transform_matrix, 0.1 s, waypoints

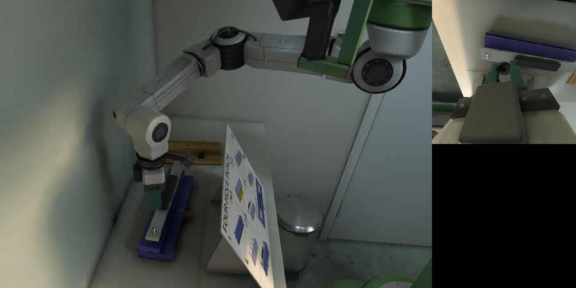R 717 383 166, 0 0 -100, 69 -72 0, 27. Base. Camera 303 832 769, 39 -72 -57, -86 -51 5
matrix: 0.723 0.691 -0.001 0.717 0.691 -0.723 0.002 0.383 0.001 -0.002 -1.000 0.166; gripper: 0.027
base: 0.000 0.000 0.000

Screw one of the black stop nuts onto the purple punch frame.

matrix: 0.569 0.822 -0.002 0.696 0.822 -0.569 0.001 0.418 0.000 -0.002 -1.000 0.151; gripper: 0.000
